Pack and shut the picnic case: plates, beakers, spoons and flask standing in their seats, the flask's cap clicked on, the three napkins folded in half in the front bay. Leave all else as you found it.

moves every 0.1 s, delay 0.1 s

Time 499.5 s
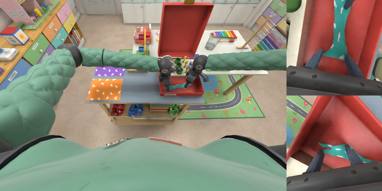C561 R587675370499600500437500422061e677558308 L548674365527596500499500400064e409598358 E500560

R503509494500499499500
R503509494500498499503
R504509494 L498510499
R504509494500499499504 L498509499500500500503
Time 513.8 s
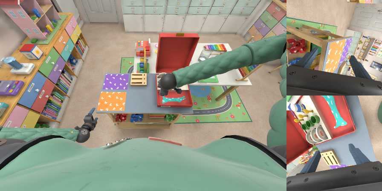C561 R535669355505591541479541411081e647566341 L406716327500550587501413550091e319600258 E500560

R453513487511488497500e445524530 L501509500
R455515487510490497500e442526526 L501508501
R458516487510493498504e444529520 L501507502
R460520485510496499500e445536514 L501507502
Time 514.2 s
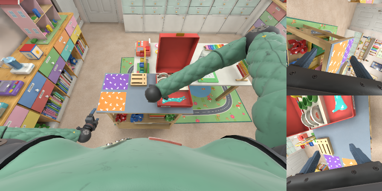C561 R515674350501583555496555417084e623577355 L406721328501550587500413550095e320603259 E500560

R460523484509498500500e445538510 L502507502
R463525484509499500500e447538506 L502507502
R464527483509500500500e447539502 L501507503
R465528482509500500500e448539498 L500507504
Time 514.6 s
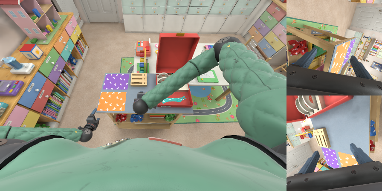C561 R498684344500575566500566425088e600592359 L407724329501550586500413550095e322606261 E500560

R466528483509500500504e450537494 L501507504
R466529483509500500500e451536491 L502506503
R467528483508500500505e453534489 L501506503
R466529483508500500500e452534486 L500505504
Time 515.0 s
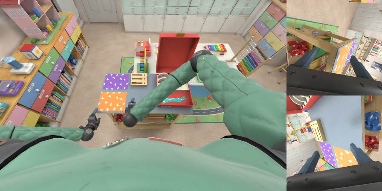C561 R483697337501565576500576435091e579609357 L407728331501550586500414550095e324608262 E500560

R466528483508500500500e453532484 L501504504
R467528483509500501500e455530482 L501503503
R468527484508500501500e466536475 L501503503
R476526490506500500500e488541471 L501502503
